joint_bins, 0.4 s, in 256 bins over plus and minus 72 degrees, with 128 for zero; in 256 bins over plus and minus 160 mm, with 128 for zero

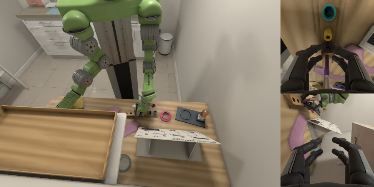R joints 55 -22 88 8 142 -154 -38, 417 -290 973, 45 89 -9, 16 2 99, 25, tips 18 -21 146, 18 21 147, -18 21 147, -18 -21 146. L joints -20 -30 55 83 68 -134 -123, 357 15 841, -9 -28 -96, 95 -30 0, 14, tips 18 14 147, 18 -15 147, -18 -21 146, -18 22 147. Torso joints 723. Base. Camera 795 -89 1706, -57 16 -81, 31 95 -3

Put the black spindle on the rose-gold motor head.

128 128 128 128 128 128 128 51 128 128 128 128 128 128 128 128 128 128 128 128 128 128 128 128 128 128 128 0 128 125 126 128 133 127 128 128 128 128 128 128 128 128 128 128
